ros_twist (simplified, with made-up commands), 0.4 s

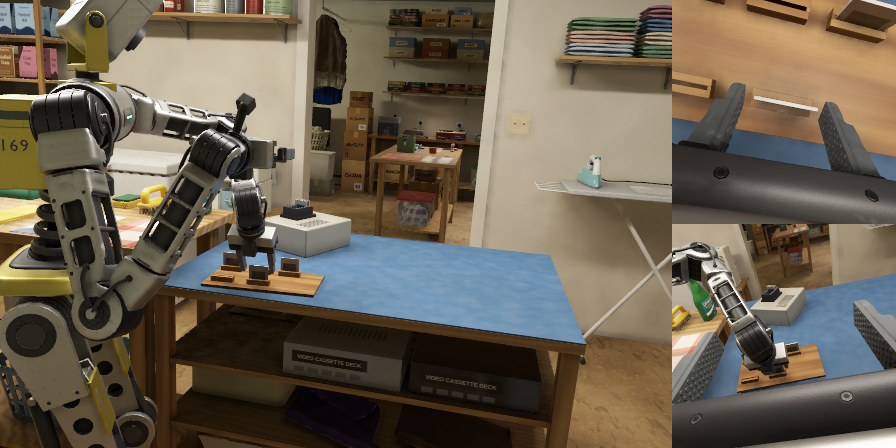R 356 -119 1161, 39 92 -7, 92 -39 1, 110. L 386 199 837, 17 45 -88, 93 -36 0, 63. Base. Camera 262 -1207 1280, 22 95 -22, 98 -21 5

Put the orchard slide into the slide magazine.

right_twist: {linear: {x: 0.000, y: 0.000, z: 0.000}, angular: {x: 0.00, y: 0.00, z: 0.00}}
right_gripper: {position: 0.110}
left_twist: {linear: {x: 0.000, y: 0.000, z: 0.000}, angular: {x: 0.00, y: 0.00, z: 0.00}}
left_gripper: {position: 0.046}
cmd_vel: {linear: {x: 0.000, y: 0.000}, angular: {z: 0.000}}
